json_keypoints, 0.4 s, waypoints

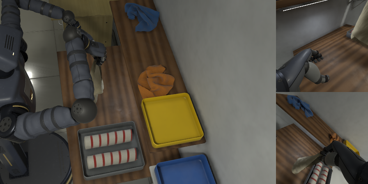R 441 40 1329, -1 0 -100, 100 10 -1, 0, tips 15 48 124, 22 57 127, 4 53 125, -12 46 119, -27 49 110. L 425 330 1038, -12 -41 -90, -97 26 1, 60, tips 15 -9 125, 21 -84 125, 4 -85 125, -13 -86 121, -28 -87 109. Base. Camera 297 -816 2424, 23 50 -84, 97 -23 12
{"right": {"points": [442.7, 40.7, 1448.8, 431.5, 39.2, 1328.9, 451.4, 41.1, 1328.7], "thumb": [15.5, 48.3, 123.6], "index": [21.8, 56.6, 127.1], "middle": [4.1, 53.0, 124.9], "ring": [-11.6, 46.0, 119.1], "little": [-27.3, 49.2, 109.5]}, "left": {"points": [438.9, 379.7, 1146.7, 386.3, 340.9, 1038.3, 463.8, 320.0, 1037.9], "thumb": [14.9, -9.3, 124.6], "index": [21.2, -84.5, 125.3], "middle": [4.0, -84.6, 125.4], "ring": [-12.8, -85.7, 121.5], "little": [-27.5, -87.2, 109.2]}, "base": [0.0, 0.0, 0.000]}

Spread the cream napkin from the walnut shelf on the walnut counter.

{"right": {"points": [442.6, 40.7, 1448.8, 431.5, 39.2, 1328.9, 451.4, 41.1, 1328.7], "thumb": [19.4, 80.2, 104.6], "index": [19.2, 31.8, 116.0], "middle": [4.8, 44.5, 120.7], "ring": [-11.6, 46.1, 119.1], "little": [-27.3, 50.0, 109.4]}, "left": {"points": [438.9, 379.7, 1146.6, 386.3, 340.9, 1038.3, 463.9, 320.0, 1037.9], "thumb": [15.0, -9.3, 124.5], "index": [21.2, -84.9, 125.3], "middle": [4.0, -84.7, 125.3], "ring": [-12.9, -86.2, 121.5], "little": [-27.6, -87.2, 109.1]}}
